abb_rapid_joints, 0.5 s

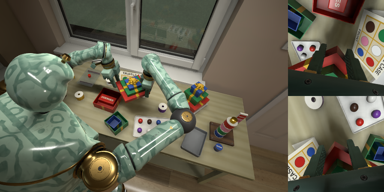R joints 104 26 -82 91 134 -123 0, 537 -110 205, 1 -1 -100, -95 -31 0, 42. L joints 81 26 -54 111 130 -136 55, 477 72 206, 7 -23 -97, 95 32 -1, 37. Torso joints 237. Base. Camera 78 -370 853, 52 32 -79, 59 -81 6
T_ROB_R: MoveAbsJ [104.5,26.1,-82.1,91.1,134.0,-123.2,-0.4], vmax, fine, tool0;
T_ROB_R: g_MoveTo 41.6;
T_ROB_L: MoveAbsJ [81.4,26.0,-54.0,110.9,130.1,-135.6,55.2], vmax, fine, tool0;
T_ROB_L: g_MoveTo 36.9;
Set_torso [236.9];
Set_base [0.0,0.0,0.0];

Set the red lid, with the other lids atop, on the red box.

T_ROB_R: MoveAbsJ [104.1,19.0,-90.9,103.7,126.3,-109.2,35.5], vmax, fine, tool0;
T_ROB_R: g_MoveTo 40.0;
T_ROB_L: MoveAbsJ [67.2,35.5,-43.7,110.8,131.9,-138.9,19.6], vmax, fine, tool0;
T_ROB_L: g_MoveTo 34.7;
Set_base [-0.1,0.2,0.0];
